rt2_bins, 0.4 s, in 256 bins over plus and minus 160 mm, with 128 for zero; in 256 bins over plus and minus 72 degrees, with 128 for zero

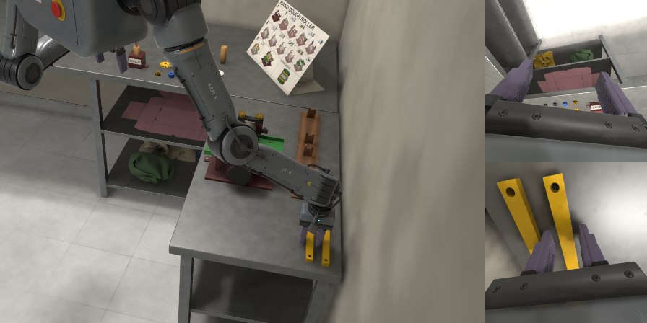R 351 -535 16, 0 1 -100, -57 82 0, 38. L 285 323 252, 17 3 -99, -19 98 0, 94. Base. Camera -590 -967 1084, 62 48 -62, 67 -74 10

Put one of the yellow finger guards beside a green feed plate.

0 128 128 128 128 128 128 255 128 128 128 128 128 128 0 128 128 128
